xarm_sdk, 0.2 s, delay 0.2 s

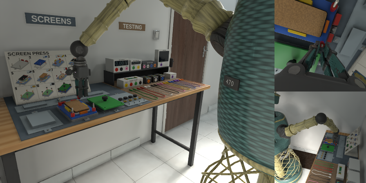R 684 -518 58, 0 0 -100, 57 -82 0, 14. Base. Camera 487 412 349, -10 -95 -29, -99 10 3
arm.set_servo_cartesian([684.2, -517.8, 58.1, 179.9, 0.0, 35.0])
arm.set_gripper_position(107)
base.move(0.0, 0.0, 0.0)

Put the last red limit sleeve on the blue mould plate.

arm.set_servo_cartesian([684.7, -519.0, 52.4, 180.0, 0.0, 35.0])
arm.set_gripper_position(1)
